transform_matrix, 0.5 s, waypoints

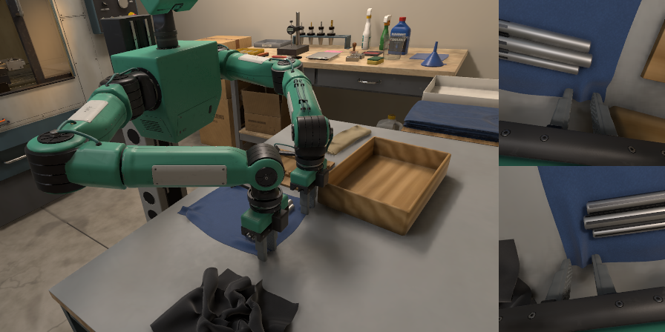R 608 -405 13, -1 0 -100, 11 99 0, 28. L 634 -215 14, 0 -1 -100, 11 99 -1, 25. Base. Camera 858 -877 514, -45 76 -48, 88 48 -6
right matrix: -0.994 0.110 -0.006 0.608 0.110 0.994 -0.001 -0.405 0.006 -0.002 -1.000 0.013; gripper: 0.028
left matrix: -0.994 0.112 -0.001 0.634 0.112 0.994 -0.005 -0.215 0.000 -0.005 -1.000 0.014; gripper: 0.025
base: 0.000 0.000 0.000

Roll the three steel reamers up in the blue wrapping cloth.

right matrix: -0.994 0.109 -0.003 0.608 0.109 0.994 -0.001 -0.398 0.003 -0.001 -1.000 0.009; gripper: 0.014
left matrix: -0.994 0.108 0.000 0.633 0.108 0.994 -0.009 -0.223 -0.001 -0.009 -1.000 0.009; gripper: 0.014
